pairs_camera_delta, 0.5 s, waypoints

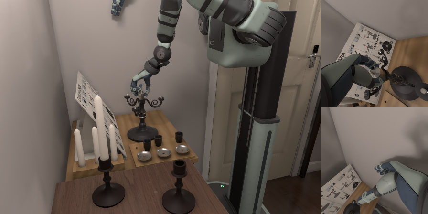R -196 -426 983, -25 97 -2, -36 -7 93, 81, tips 13 -10 103, 18 89 104, 3 90 105, -11 90 102. L -82 -58 977, 1 92 38, 97 8 -22, 27, tips 12 -20 105, 20 -59 105, 5 -60 105, -9 -33 55. Base. Camera 515, -1 -93 -38

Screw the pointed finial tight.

R: position x=+0 y=-1 z=+1 rotation rx=+0.1 ry=+0.0 rz=+0.0 | L: position x=+0 y=+0 z=+1 rotation rx=-0.2 ry=+3.6 rz=+1.7 grip=-19 thumb thumb_x=+1 thumb_y=-12 thumb_z=-3 index index_x=-1 index_y=+7 index_z=-2 middle middle_x=+0 middle_y=+6 middle_z=-2 ring ring_x=+0 ring_y=+0 ring_z=-3 | base forward=+0 left=+0 turn_left=+0.0
